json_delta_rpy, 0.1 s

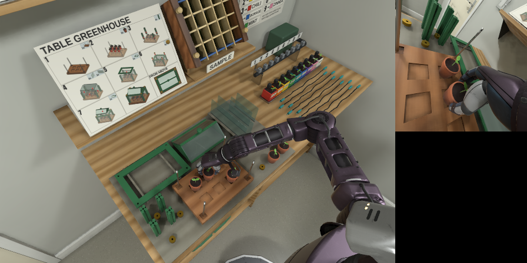R 505 -82 70, 1 0 -100, 71 71 0, 43, tips 12 11 105, 20 67 105, 5 66 105, -9 36 47, -18 35 43. Base. Camera 202 249 926, 45 -40 -80, -65 -76 2

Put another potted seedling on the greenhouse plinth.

{"arm": {"position": {"x": 0.9, "y": 0.3, "z": 1.0}, "grip": 0.36, "thumb": {"thumb_x": 0.0, "thumb_y": -8.0, "thumb_z": 1.0}, "index": {"index_x": 0.0, "index_y": 2.0, "index_z": 0.0}, "middle": {"middle_x": 0.0, "middle_y": 2.0, "middle_z": 1.0}}}
